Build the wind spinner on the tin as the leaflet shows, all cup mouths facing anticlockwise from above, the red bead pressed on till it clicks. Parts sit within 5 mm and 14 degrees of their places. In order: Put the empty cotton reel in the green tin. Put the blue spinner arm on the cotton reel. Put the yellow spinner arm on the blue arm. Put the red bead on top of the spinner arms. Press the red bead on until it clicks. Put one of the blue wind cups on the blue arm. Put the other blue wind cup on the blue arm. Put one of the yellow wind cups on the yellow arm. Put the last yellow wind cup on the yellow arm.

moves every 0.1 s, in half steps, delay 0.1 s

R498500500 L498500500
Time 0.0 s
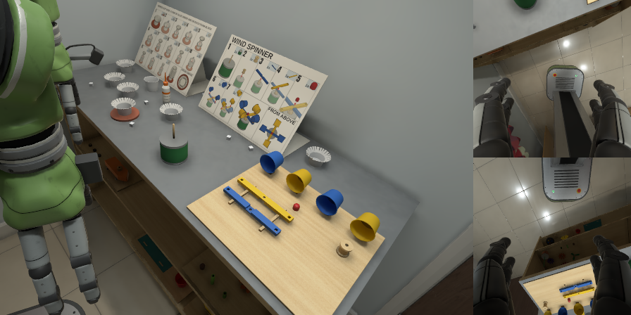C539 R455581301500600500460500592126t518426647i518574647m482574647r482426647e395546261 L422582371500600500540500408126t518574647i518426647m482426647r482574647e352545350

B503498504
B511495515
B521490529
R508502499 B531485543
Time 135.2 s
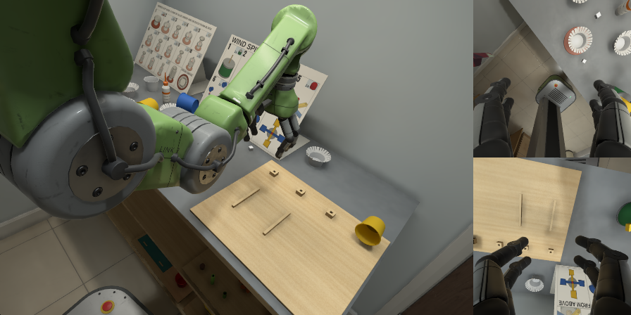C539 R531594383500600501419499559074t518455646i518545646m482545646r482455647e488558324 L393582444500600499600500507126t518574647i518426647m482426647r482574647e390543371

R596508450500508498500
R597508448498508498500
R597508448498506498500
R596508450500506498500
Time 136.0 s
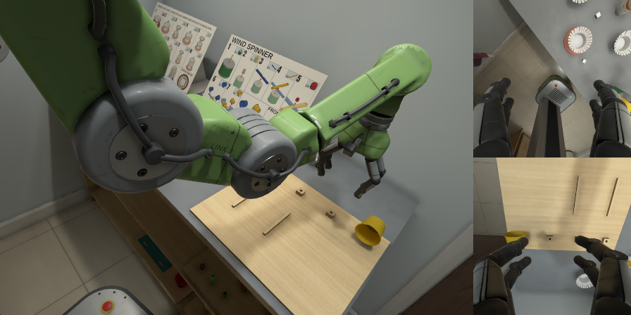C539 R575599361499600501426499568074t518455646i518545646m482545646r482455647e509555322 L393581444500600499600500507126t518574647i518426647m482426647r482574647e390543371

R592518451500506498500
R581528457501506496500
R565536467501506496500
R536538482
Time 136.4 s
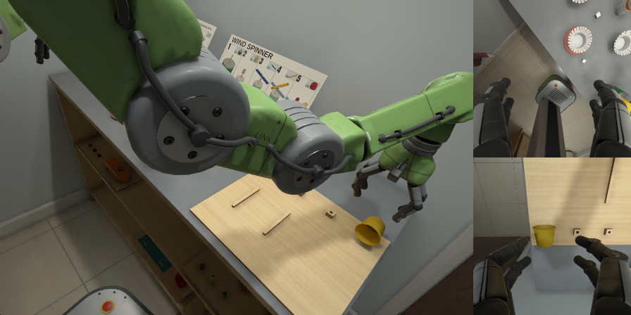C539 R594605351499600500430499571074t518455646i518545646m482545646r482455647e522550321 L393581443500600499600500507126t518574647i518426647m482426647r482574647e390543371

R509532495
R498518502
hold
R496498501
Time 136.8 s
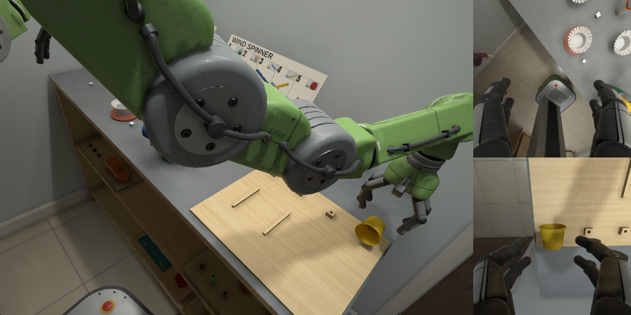C539 R597611350500600501430500572074t518455646i518545646m482545646r482455647e526549320 L393581443500600499600500507126t518574647i518426647m482426647r482574647e390543371

hold
hold
hold
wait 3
R496498501
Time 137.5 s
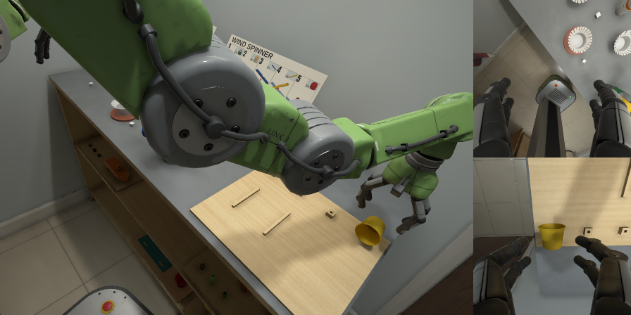C539 R597611350500600501430500572074t518455646i518545646m482545646r482455647e525549320 L393581444500600499600500507126t518574647i518426647m482426647r482574647e390543371

hold
R496498499
hold
hold
R497518495500502500500
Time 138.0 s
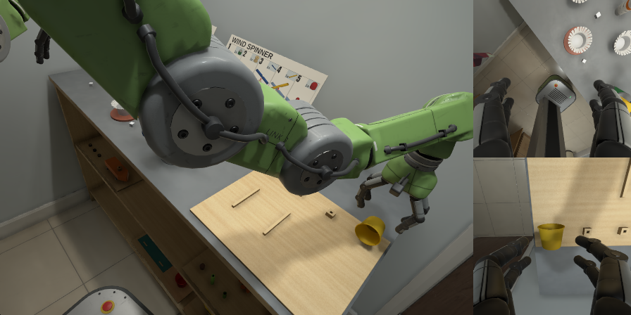C539 R597611350500600501430500572074t518455646i518545646m482545646r482455647e525549320 L393581444500600499600500507126t518574647i518426647m482426647r482574647e390543371

R497538493
R499548496
R498550498498500500500
R496542499
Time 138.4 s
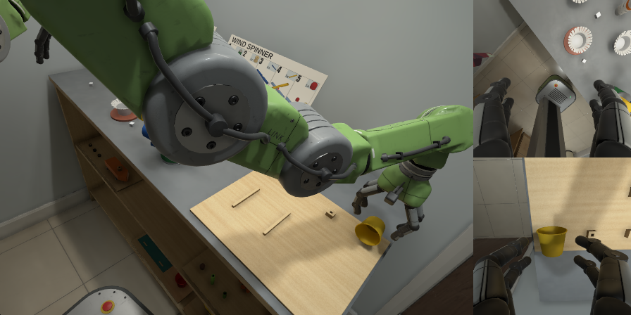C539 R596618350500600500431500572074t518455646i518545646m482545646r482455647e525550320 L393581443500600499600500507126t518574647i518426647m482426647r482574647e390543371

R496528499
R498512498
hold
R496498499
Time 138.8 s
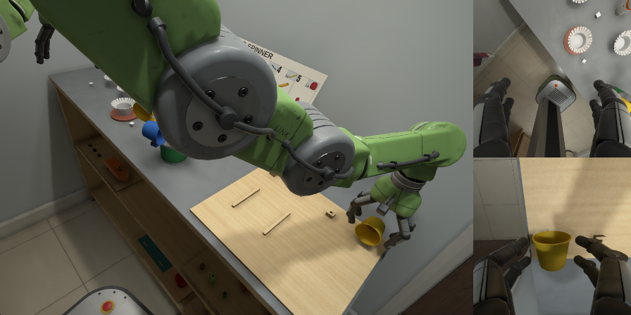C539 R596625350500600499431500572074t518455646i518545646m482545646r482455647e526550321 L393581444500600499600500507126t518574647i518426647m482426647r482574647e390543371

hold
hold
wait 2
Rt500505500i500494500m500495500r500505500
hold
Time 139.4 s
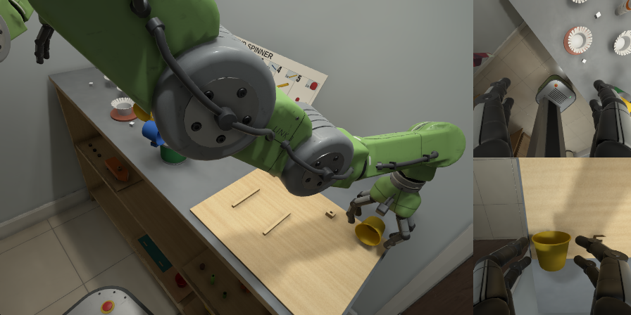C539 R596625350500600499431500572074t518455646i518545646m482545646r482455647e526550321 L393581444500600499600500507126t518574647i518426647m482426647r482574647e390543371

R498498498t500505500m500495500r500505500
Rt500505500i500495500m500495500r500505500
Rt500505500i500495500m500495500r500505500
Rt500505500i500495500m500495500r500505500
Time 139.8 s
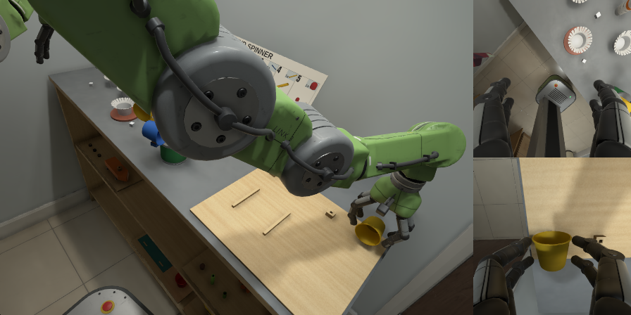C539 R596625350500600500431500572061t518461646i518539646m482539646r482461647e526550320 L393581443500600499600500507126t518574647i518426647m482426647r482574647e390543371

Rt500505500i500495500m500495500r500505500
Rt500505500i500495500m500495500r500505500
Rt500499500i500501500m500495500r500505500
Rt500499500i500501500m500495500r500505500
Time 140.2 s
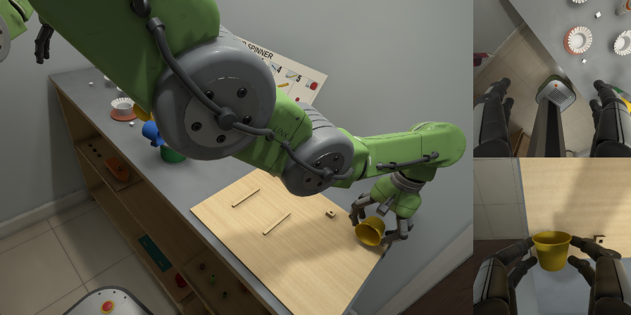C539 R596625350500600499431500572052t518466647i518534646m482533646r482467647e526550321 L393581444500600499600500507126t518574647i518426647m482426647r482574647e390543371

Rm500495500r500505500
Rm500495500r500505500
Rt500502500i500497500m500497500r500503500
Rt500503500i500496500m500497499r500503499
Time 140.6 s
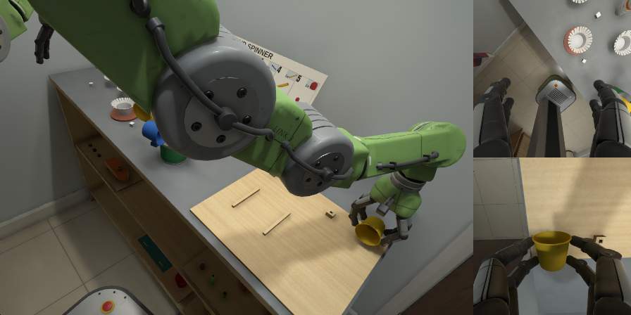C539 R596625350500600499431500572054t518465647i518535646m482530647r482471647e526550321 L393581444500600499600500507126t518574647i518426647m482426647r482574647e390543371

R498492500
R498484500r500503499
R498474500
R498470498
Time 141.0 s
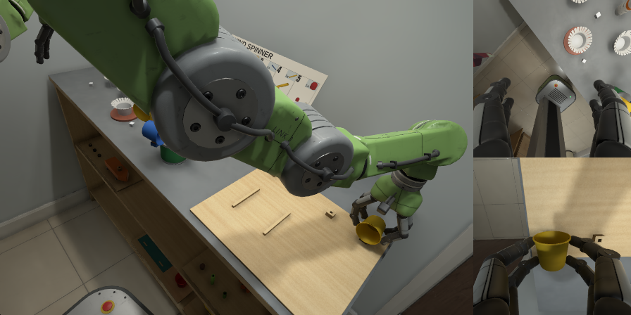C539 R596623350500600500431500572051t518467647i518534647m482529646r482471647e525550320 L393581444500600499600500507126t518574647i518426647m482426647r482574647e390543371

R496476497
R498486498
hold
R498498500
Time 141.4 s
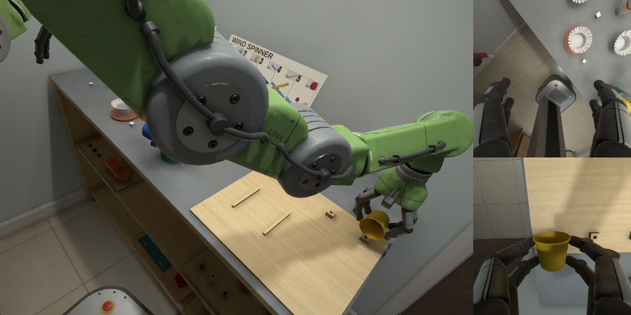C539 R596619349500600500431501572050t518467647i518533647m482529646r482471646e525550320 L393581443500600499600500507126t518574647i518426647m482426647r482574647e390543371

hold
hold
R496474499500490500500
R492448501500476500500
R483430505500458500500
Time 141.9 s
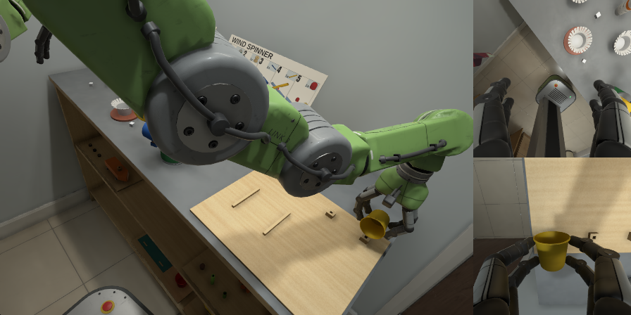C539 R596617350500600499429500570050t518467647i518533647m482529646r482472646e525550320 L393581444500600499600500507126t518574647i518426647m482426647r482574647e390543371

R472424511500444500500m500498500
R458428519500436502500
R447436525500434502500
R436448527500434502500
